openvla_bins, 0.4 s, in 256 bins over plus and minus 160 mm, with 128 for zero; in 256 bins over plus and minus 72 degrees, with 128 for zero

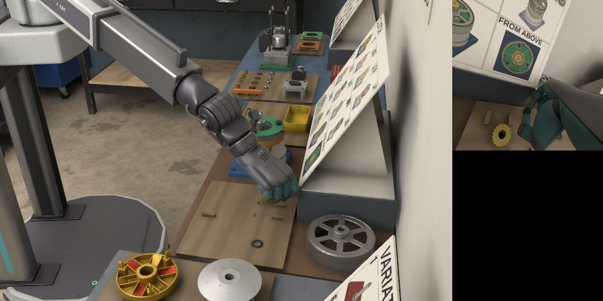R 114 105 1043, 16 81 56, 76 26 -60, 0, tips 18 35 104, 19 59 104, 7 33 79, -8 29 71, -17 30 62. Base. Camera 660, -4 -87 -50

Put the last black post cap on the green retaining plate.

90 58 143 130 159 146 0 128 128 128 128 128 128 128 127 124 128 127 124 128 129 126 128 128 128
